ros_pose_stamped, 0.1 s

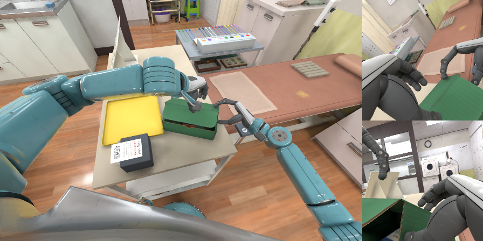R 519 -59 125, 5 90 -44, 90 15 41, 50, tips 15 14 124, 21 79 126, 4 80 125. L 480 24 208, 11 -18 -98, -93 33 -17, 52, tips 15 -13 125, 21 -80 125, 4 -81 125. Base. Head 12 54. Camera 147 15 553, 57 12 -81, 21 -98 0
right_pose: {position: {x: 0.5192, y: -0.0593, z: 0.1251}, orientation: {x: -0.460, y: -0.712, z: -0.461, w: 0.264}}
right_gripper: {position: 0.0502}
right_thumb: {thumb_x: 0.0146, thumb_y: 0.0142, thumb_z: 0.1242}
right_index: {index_x: 0.0211, index_y: 0.0789, index_z: 0.1256}
right_middle: {middle_x: 0.0037, middle_y: 0.0799, middle_z: 0.1253}
left_pose: {position: {x: 0.4804, y: 0.0237, z: 0.2082}, orientation: {x: 0.567, y: -0.817, z: 0.105, w: 0.006}}
left_gripper: {position: 0.0522}
left_thumb: {thumb_x: 0.0151, thumb_y: -0.0131, thumb_z: 0.1246}
left_index: {index_x: 0.0210, index_y: -0.0801, index_z: 0.1254}
left_middle: {middle_x: 0.0044, middle_y: -0.0805, middle_z: 0.1253}
base: {forward: 0.0000, left: 0.0000, turn_left: 0.000}
head: {pan: 0.208, tilt: 0.944}

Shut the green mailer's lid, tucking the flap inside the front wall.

right_pose: {position: {x: 0.5192, y: -0.0591, z: 0.1245}, orientation: {x: -0.461, y: -0.711, z: -0.461, w: 0.265}}
right_gripper: {position: 0.0478}
right_thumb: {thumb_x: 0.0150, thumb_y: 0.0153, thumb_z: 0.1241}
right_index: {index_x: 0.0211, index_y: 0.0791, index_z: 0.1256}
right_middle: {middle_x: 0.0032, middle_y: 0.0778, middle_z: 0.1249}
left_pose: {position: {x: 0.4734, y: -0.0059, z: 0.1921}, orientation: {x: 0.586, y: -0.803, z: 0.090, w: -0.064}}
left_gripper: {position: 0.0523}
left_thumb: {thumb_x: 0.0150, thumb_y: -0.0133, thumb_z: 0.1246}
left_index: {index_x: 0.0210, index_y: -0.0803, index_z: 0.1254}
left_middle: {middle_x: 0.0044, middle_y: -0.0806, middle_z: 0.1253}
base: {forward: 0.0000, left: -0.0001, turn_left: 0.000}
